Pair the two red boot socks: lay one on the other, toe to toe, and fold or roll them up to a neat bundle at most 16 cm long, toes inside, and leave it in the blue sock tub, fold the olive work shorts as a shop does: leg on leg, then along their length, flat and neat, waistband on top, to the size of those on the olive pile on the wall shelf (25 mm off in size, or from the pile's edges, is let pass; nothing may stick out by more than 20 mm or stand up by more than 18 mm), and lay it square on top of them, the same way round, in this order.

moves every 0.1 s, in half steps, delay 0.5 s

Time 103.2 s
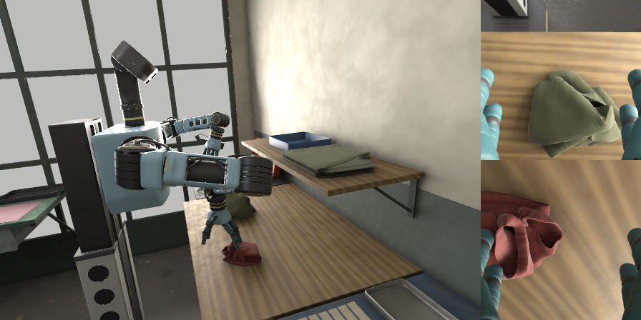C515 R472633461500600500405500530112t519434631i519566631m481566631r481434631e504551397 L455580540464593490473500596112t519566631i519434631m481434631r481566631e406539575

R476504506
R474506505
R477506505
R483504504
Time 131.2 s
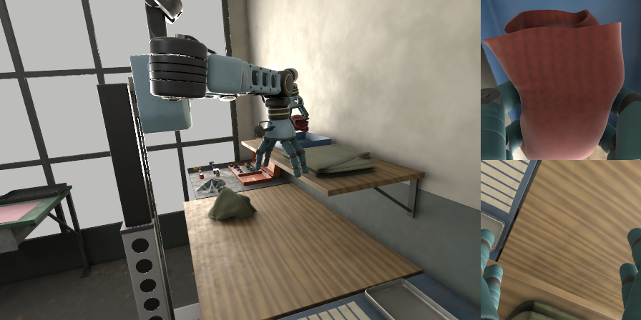C515 R524553420500600500428500570112t519434631i519566631m481566631r481434631e475490362 L564541549515599504402515487019t519518631i519483631m481481631r481518631e484496573

L497510502
L499512503498498501500
L499512503498498501500
L499514503
L499514503500496500500
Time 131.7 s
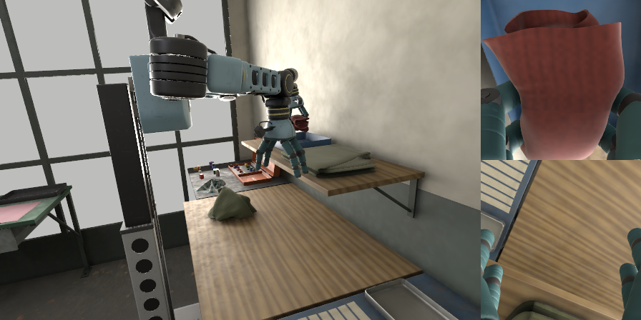C515 R524553420500600500428500570112t519434631i519566631m481566631r481434631e475490362 L564542549515599504402515487019t519518631i519483631m481481631r481518631e484496573

L498514504
L498514501498496501500
L498514501
L498514501498498501500
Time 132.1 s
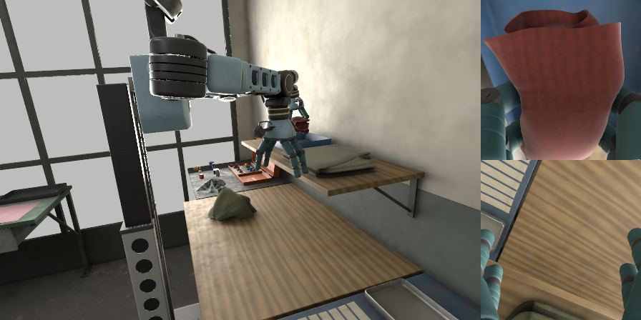C515 R524553420500600500428500570112t519434631i519566631m481566631r481434631e475490362 L564544549514599504402514486019t519518631i519483631m481481631r481518631e484497572

L499512503
L499512503500498500500
L499512503500498500500
L498514504498496501500
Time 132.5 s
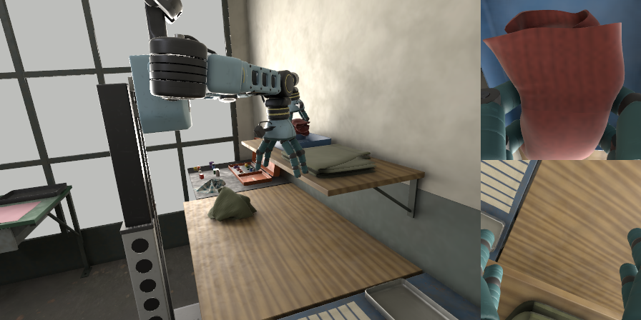C515 R524553420500600500428500570112t519434631i519566631m481566631r481434631e475490362 L565546550514599504402514484019t519518631i519483631m481481631r481518631e484498571

L498514504
L498514504
L498514501500498500500
L498514501
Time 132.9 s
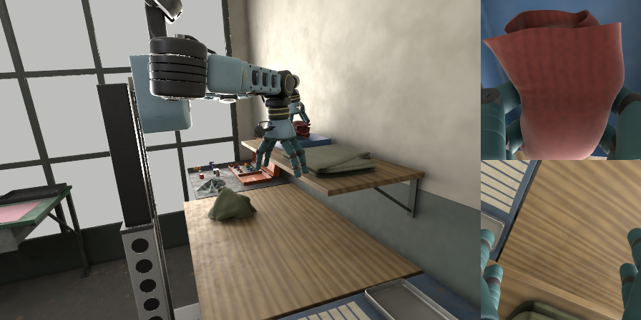C515 R524553420500600500428500570112t519434631i519566631m481566631r481434631e475490362 L565549550513599504402513483019t519518631i519483631m481481631r481518631e485499570

L498514501500498500500
L497514502
L497512502
L497512502
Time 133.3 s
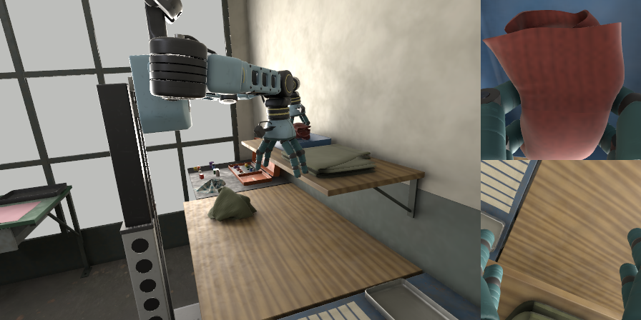C515 R524553420500600500428500570112t519434631i519566631m481566631r481434631e475490362 L566551550512599503403513482019t519518631i519483631m481481631r481518631e485500570

L497512502
L497514502
L496514500
L496514500
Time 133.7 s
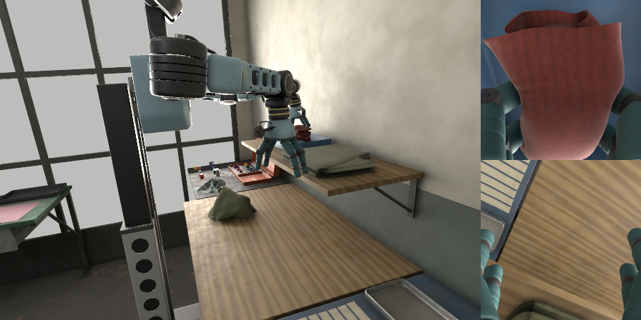C515 R524553420500600500428500570112t519434631i519566631m481566631r481434631e475490362 L566554550512599503403512481019t519518631i519483631m481481631r481518631e485501569

L496514500
L497514502
L497514502
L497514502
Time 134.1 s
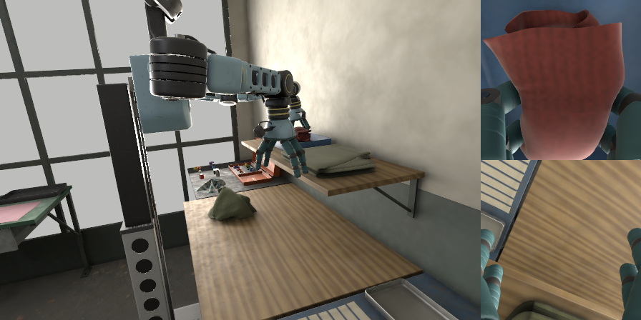C515 R524553420500600500428500570112t519434631i519566631m481566631r481434631e475490362 L566556550512599503403512481019t519518631i519483631m481481631r481518631e485502569

L497512502
L497512502
hold
hold
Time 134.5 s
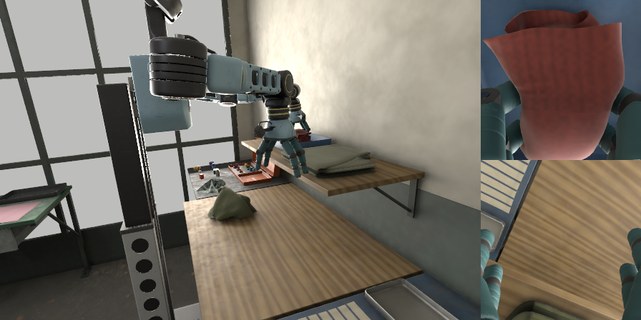C515 R524553420500600500428500570112t519434631i519566631m481566631r481434631e475490362 L566559550512599503403512481019t519518631i519483631m481481631r481518631e485503568

hold
hold
hold
hold
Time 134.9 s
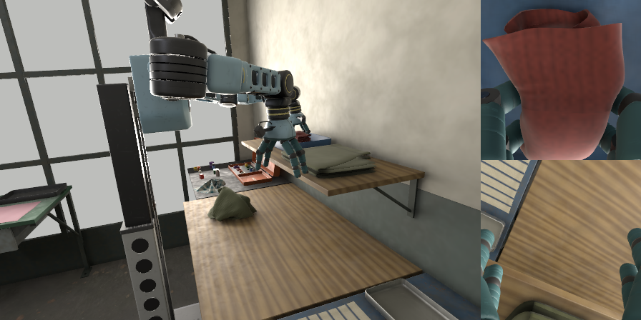C515 R524553420500600500428500570112t519434631i519566631m481566631r481434631e475490362 L566561550512599503403512481019t519518631i519483631m481481631r481518631e485504568

hold
L494498502
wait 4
Lt500501500
Lt500513503i500487503m500488503r500512503
Lt500532503i500467503m500467503r500533503
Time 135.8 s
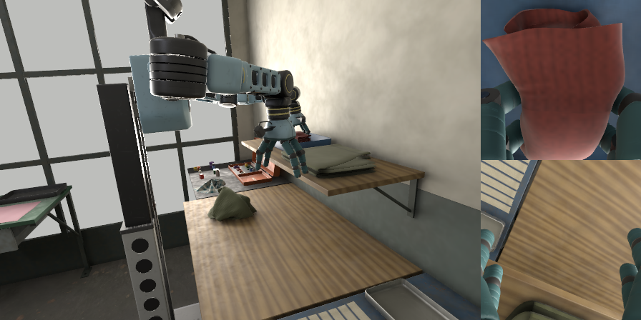C515 R524553420500600500428500570112t519434631i519566631m481566631r481434631e475490362 L566561550512599503403513481019t519518631i519483631m481481631r481518631e484504568

Lt500544500i500458501m500459501r500544500
Lt500537497i500461497m500465498r500538497
Lt500530493i500475496m500476496r500528494
Lt500518493r500519494
Lt500512495r500513495
Lt499500500r500503499
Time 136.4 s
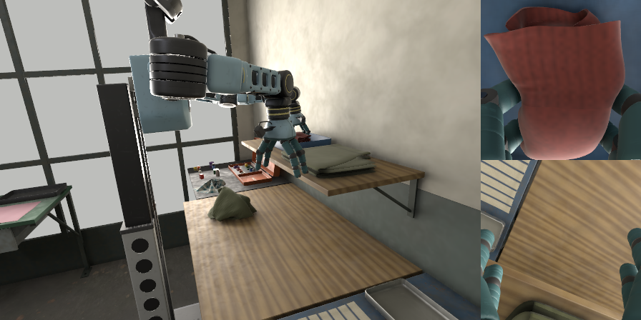C515 R524553420500600500428500570112t519434631i519566631m481566631r481434631e475490362 L566561550512599503403512481040t519529634i519473634m481472633r481528634e484504568

Lt500494503m500499500r500496502
Lt500492503r500494502
Lt500494502r500495502
Lt500497501
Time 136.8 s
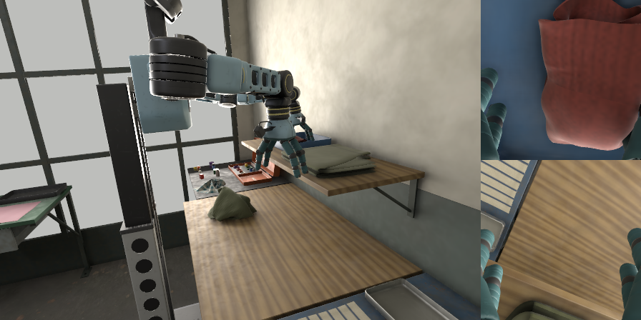C515 R524553420500600500428500570112t519434631i519566631m481566631r481434631e475490362 L565561550512599503403512481112t519570629i519436632m481437632r481567631e485504568

hold
hold
hold
hold
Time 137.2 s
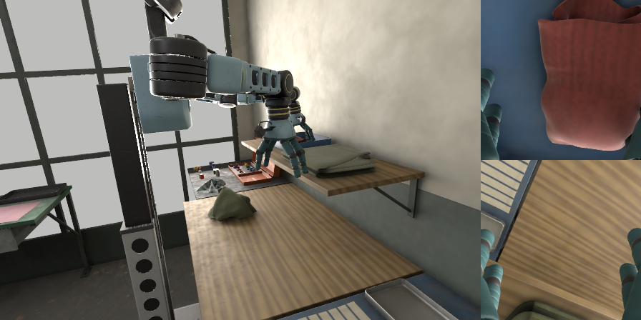C515 R524553420500600500428500570112t519434631i519566631m481566631r481434631e475490362 L565561550512599503403512481112t518569630i519434631m481434631r481569630e484504568

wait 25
L497478502
L497458502
L497440502
L496434500
L496436498
L495438492
L494444480
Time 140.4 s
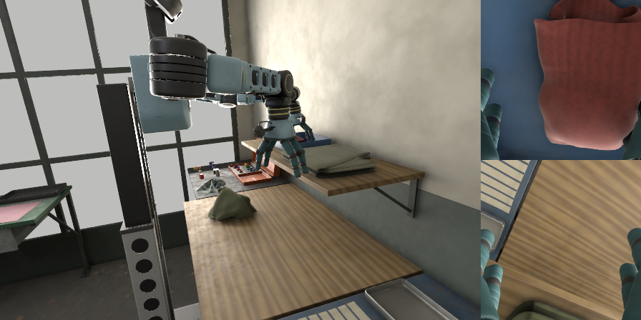C515 R524553420500600500428500570112t519434631i519566631m481566631r481434631e475490362 L565561550512599503403512481112t518566631i519434631m481434631r481566631e484504568

L493450467e511472488
L492454458
L490456452
L488456453
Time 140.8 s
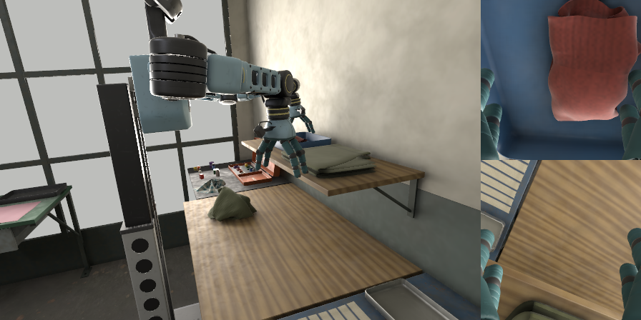C515 R524553420500600500428500570112t519434631i519566631m481566631r481434631e475490362 L565551550512599503403513481112t518566631i519434631m481434631r481566631e485500570

L488456453
L489456454498498501500
L491458456
L493470467
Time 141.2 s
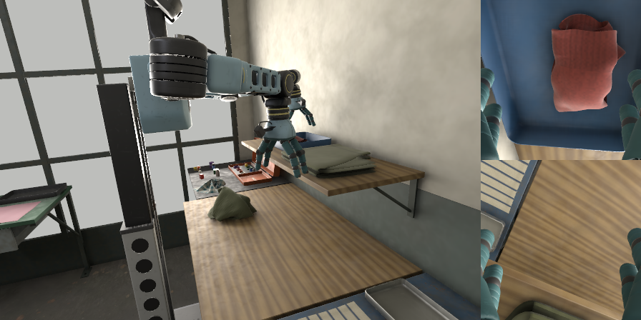C515 R524553420500600500428500570112t519434631i519566631m481566631r481434631e475490362 L565542546512599503403513481112t518566631i519434631m481434631r481566631e486496569

L494484483500500500500
hold
hold
hold
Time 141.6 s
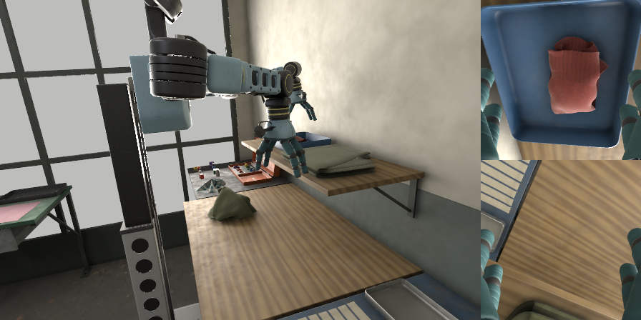C515 R524553420500600500428500570112t519434631i519566631m481566631r481434631e475490362 L564535537512599503403513480112t518566631i519434631m481434631r481566631e487493566

hold
B499500500
B491501500
B477504500
